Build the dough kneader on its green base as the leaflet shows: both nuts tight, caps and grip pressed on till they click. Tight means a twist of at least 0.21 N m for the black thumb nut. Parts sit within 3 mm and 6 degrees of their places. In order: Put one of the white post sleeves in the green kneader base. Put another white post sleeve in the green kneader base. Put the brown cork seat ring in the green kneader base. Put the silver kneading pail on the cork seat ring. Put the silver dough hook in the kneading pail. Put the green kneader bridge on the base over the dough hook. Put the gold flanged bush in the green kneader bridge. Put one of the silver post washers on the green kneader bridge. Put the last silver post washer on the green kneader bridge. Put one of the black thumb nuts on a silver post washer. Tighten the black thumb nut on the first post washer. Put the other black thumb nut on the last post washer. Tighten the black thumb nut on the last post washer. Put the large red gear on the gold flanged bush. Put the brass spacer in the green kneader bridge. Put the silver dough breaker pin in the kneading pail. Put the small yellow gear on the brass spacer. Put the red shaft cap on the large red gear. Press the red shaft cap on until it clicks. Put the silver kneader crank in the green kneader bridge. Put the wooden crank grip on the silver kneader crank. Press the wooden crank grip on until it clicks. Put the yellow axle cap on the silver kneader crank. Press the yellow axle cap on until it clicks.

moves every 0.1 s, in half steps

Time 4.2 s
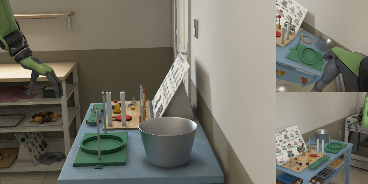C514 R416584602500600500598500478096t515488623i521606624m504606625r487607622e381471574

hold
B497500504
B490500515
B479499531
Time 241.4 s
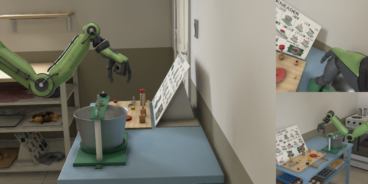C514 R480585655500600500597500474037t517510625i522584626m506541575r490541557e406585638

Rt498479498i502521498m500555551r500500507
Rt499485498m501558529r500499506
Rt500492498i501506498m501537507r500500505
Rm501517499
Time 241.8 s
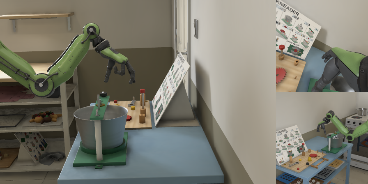C514 R480585655500600500597500474096t515489623i523605625m506600626r490540565e406585638

Rm500506499
R501500510500496500500t500507501i500490501m500493500
R502502534500486500500t500516501i500484501m500488500
R503502562500474500500t500516501i500485501m500488500
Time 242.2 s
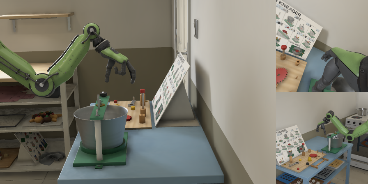C514 R480585658500600500598500478087t515495624i524596625m506598625r490540566e406585640

R503502585500466500500t500512500i500488500m500488500
R500504597500462500500t500513500i500488500m500488500
R498506603500462500500t500514500i500488500m500488500
R494504606500462500500t500506500i500495500m500488500
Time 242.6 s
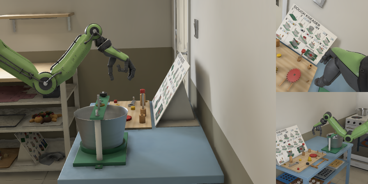C514 R480586677500600499600500504054t515513624i524580625m506584625r490540566e405585652

R488502608500462500500t500503500i500495500m500495500
R482504610500462500500t500502500m500495500
R478504612501462498500
R474506611501462498500t500503500i500498500r500500499
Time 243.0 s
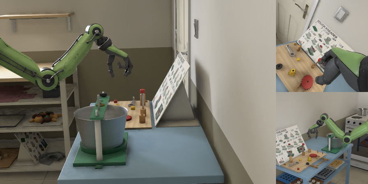C514 R477587699500600499595500532044t515517624i524575625m506576625r490540566e403584666

R469506611500462500500t501516497i499492499m500492498r500500498
R464510608500464500500t500501500i500501500m501500500r500500499
R461520606500464500500i500502500m500501500r500500501
R460540596500468500500m500504501r500500501
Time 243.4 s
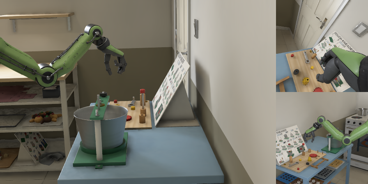C514 R470590721500600499583500556037t516522624i523574625m507574625r490540565e398582680

R465564580502474501500
R473586561502482501500
R484602537500490500500
R491606518
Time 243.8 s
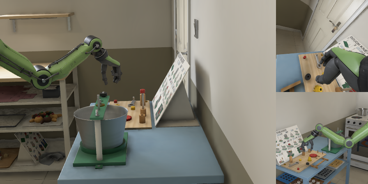C514 R465606734500600499574501567042t515519624i523575625m506575625r490540566e391587684

R496600507
R499584502
R500562500
R500540500
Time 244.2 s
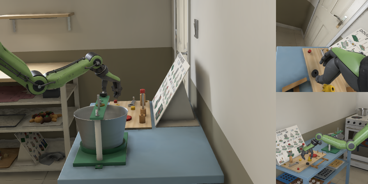C514 R465624735500600499574501567042t515518624i523575625m506575625r490540566e387591682

R500518500
hold
hold
hold
hold
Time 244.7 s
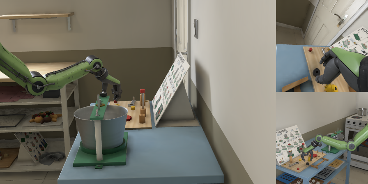C514 R465626735500600499574500567042t515518624i523575625m506575625r490540566e386592682

R502518501500502500500
R502536501
R502544501500502500500
R500538500
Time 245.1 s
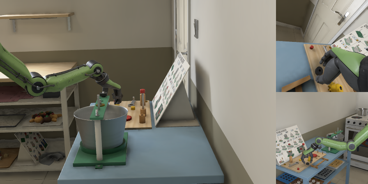C514 R465633736500600500575500566042t515518624i523575625m506575625r490540566e386593682

R500522500
R500508500
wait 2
Rt500506500i500495500m500495500
hold
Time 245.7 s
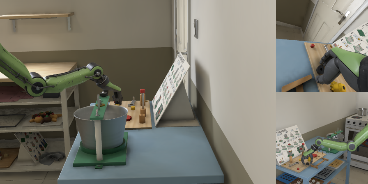C514 R465635736500600499575500566040t515519624i523574625m506574625r490540566e386593681

Ri500495500m500495500
Rt500505500i500495500m500495500
Ri500495500m500495500
Rt500504500i500495500m500495500
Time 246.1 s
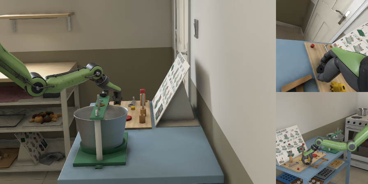C514 R465635736500600500575500566026t515526625i523567625m506567625r490540566e386593681

Rt500505500i500495500m500495500
Rt500501500i500499500m500499500
Rt500505498i500498499m500498499
Rt500510497i499497499m500497498r500500497
Rt501513497i499495499m500495498
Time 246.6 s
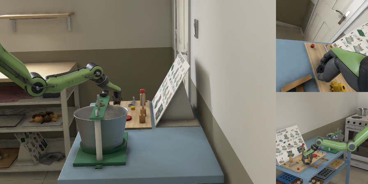C514 R465635736500600499575500566023t515527624i524566625m506566625r490540565e386593681

Ri499495499r500500497
Ri499494498m500494498r500500497
hold
Rr500500497
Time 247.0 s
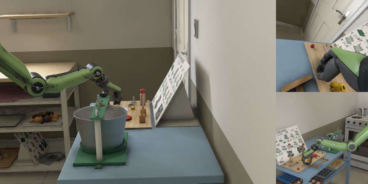C514 R465635736500600500575500566022t515528624i523565625m507565625r490540561e386593681

hold
Rr500501497
R499490502
R499474502
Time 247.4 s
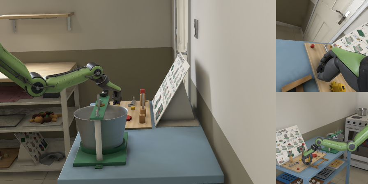C514 R465634736500600500575500566022t515528624i523565625m507565625r490541558e386593681

R500456500r500501498
R498444499500498500500
R500442500
R500452500
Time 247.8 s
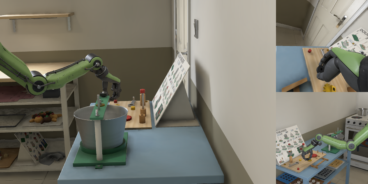C514 R465623736500600500574500567022t515528624i523565625m507565625r490542556e387592682

R500468500
hold
hold
hold
hold
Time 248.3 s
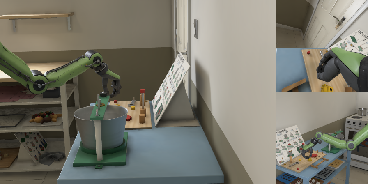C514 R465620736500600500574500567022t515528624i523565625m507565625r490542556e387591683

B499500499
B494500490
B484500472
B473501452
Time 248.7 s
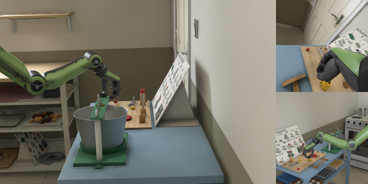C514 R464621728500600500577501564022t515528624i523565625m507565625r490542556e385591680

R494494494 B466502440
B465502439
B470502448
R502502504 B480501463
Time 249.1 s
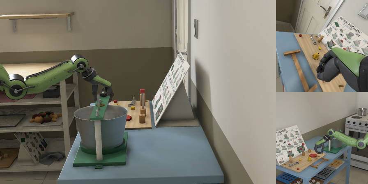C514 R456620697500600500586500551022t515528624i523565625m507565625r490542556e371591662

hold
R507504504
hold
hold
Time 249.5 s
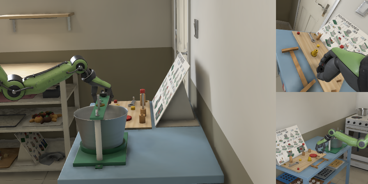C514 R457620695500600500587500550022t515528624i523565625m507565625r490542556e369590660

hold
hold
R500500500
hold
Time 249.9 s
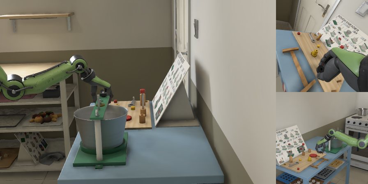C514 R456620695500600500587500550022t515528624i523565625m507565625r490542556e370590660

hold
hold
R500472500
R500444500500498500500
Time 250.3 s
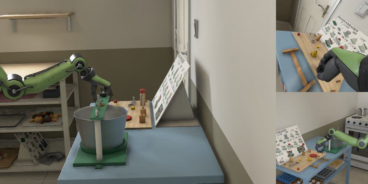C514 R456617695500600500587500550022t515528624i523565625m507565625r490542556e370590660

R500412500
R500398500
R503388495
R505390484500504500500
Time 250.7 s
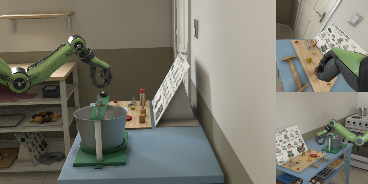C514 R457595694500600500586500550022t515528624i523565625m507565625r490542556e375584662

R514398464500512500500
R523412441500520500500
R532438421499528502500
R537462405499532502500
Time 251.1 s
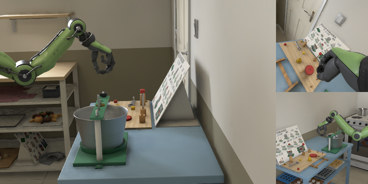C514 R462579681500600500593500536022t515528624i523565625m507565625r490542556e383575657

R536484395500534500500
R534494391500536500500
R529498388500536500500
R524500387500534500500
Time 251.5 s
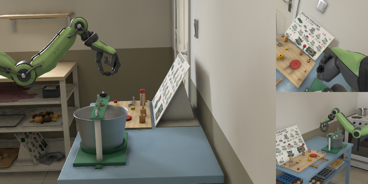C514 R469578659500600500599500511022t515528624i523565625m507565625r490542556e388573644

R518502386498534499500
R516502387500534500500
R511500386500534500500
R505498385500534500500i500495499m499494498r500501499
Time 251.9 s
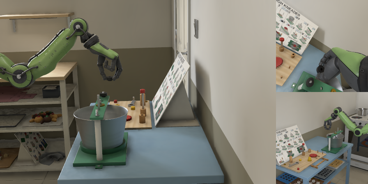C514 R472578635500600500599500486022t515528624i523565625m507565625r490542556e389573631

R501498384498536499500
R498500385498536499500
R493500384500536500500
R488500385500536500500
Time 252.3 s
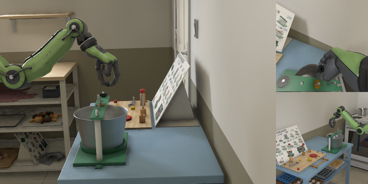C514 R471578611500600500592500461022t515528624i524565625m506565625r490543555e388571617

R482500387498536499500
R480500387498536499500
R474500388500536500500
R471504393499536502500
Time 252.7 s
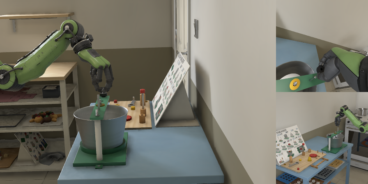C514 R467578588500600500579500438022t515528624i524565625m506565625r490543555e385569605

R473520412499530502500
R480536438500524500500
R488542466500514500500
R495534490498506499500
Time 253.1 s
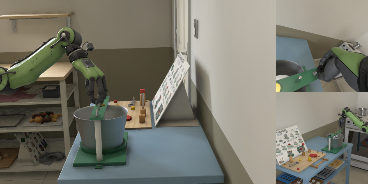C514 R464585577500600500569500427022t516528624i524565625m506565625r490543555e382571597

R498518499
R499506502
hold
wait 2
R501508503
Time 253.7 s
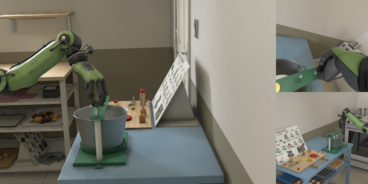C514 R464586577500600500568500427022t516528624i524565625m506565625r490543555e380572597

R501514503
R501516503
R502510501
R500508500
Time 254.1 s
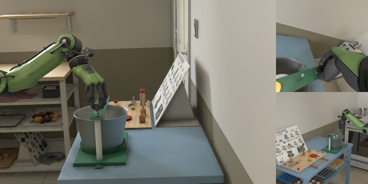C514 R464589577500600500569500427022t515528624i524565625m506565625r490543555e380573597

R500508500
hold
hold
hold
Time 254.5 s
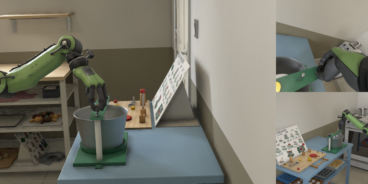C514 R464590577500600500569500427022t516528624i524565625m506565625r490543555e380574597

R499504502
R499512502
R500514500
R500514500
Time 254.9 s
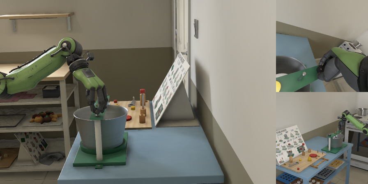C514 R464593577500600500568499427022t516528624i524565625m506565625r490543555e379575597

hold
hold
hold
R496502510t500508498i499496499m500495498
R492502516t500503500i500499500m500498500
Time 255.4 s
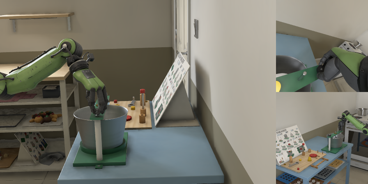C514 R464593577501600500569499427022t516529624i524566625m506566625r490543555e379575598

R479502518500502500500t500498500i500500499m500500499
R468504517501506503500t500496500i500500499m500500499
R462504507501512503500t500494500i499498499m500498499
R462502492501516503500t500494500i498494499m500498499
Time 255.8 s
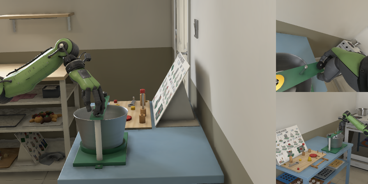C514 R460593578501600499565499424035t515527624i527582626m506571626r490543555e376578596

R467504481501518503500t500495500i496489499m500501499r500498505
R479502477502514501500i497486498r500499505
R504500472i498490498m501501500r500499505
R527500472500498500500i500499500r500499506
